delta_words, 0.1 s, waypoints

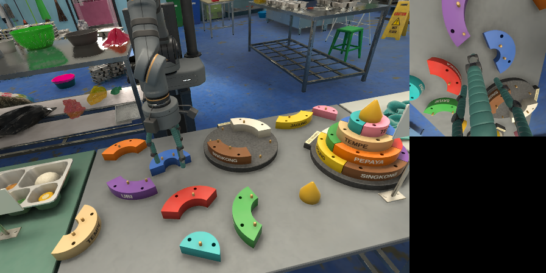R -151 476 576, 1 100 1, -64 0 77, 90. Base. Camera 582, -6 57 82, 99 10 0

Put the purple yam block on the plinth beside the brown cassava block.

R left 49 down 5 near 17 ccw 3 B500499500
